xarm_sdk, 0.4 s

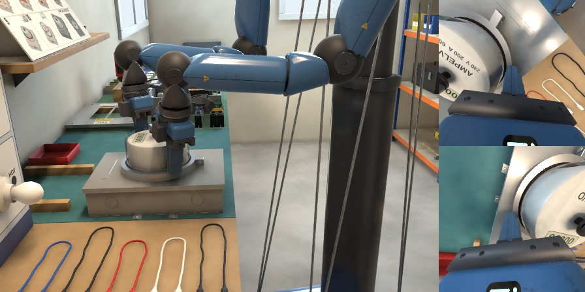R 406 -290 105, 3 17 -99, 17 97 17, 0. L 438 -106 105, -3 -17 -99, 17 97 -17, 0. Base. Camera 918 635 475, -60 -72 -35, -76 64 -3
right.set_servo_cartesian([406.0, -289.8, 104.6, 170.1, 0.1, 170.0])
right.set_gripper_position(0)
left.set_servo_cartesian([438.1, -106.2, 105.1, -170.1, 0.2, 170.0])
left.set_gripper_position(0)
base.move(0.0, 0.0, 0.0)

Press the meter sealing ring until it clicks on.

right.set_servo_cartesian([406.4, -289.2, 96.1, 170.2, 0.0, 169.9])
left.set_servo_cartesian([438.2, -106.3, 97.3, -170.2, 0.0, 170.0])
left.set_gripper_position(4)
base.move(0.1, 0.0, 0.0)
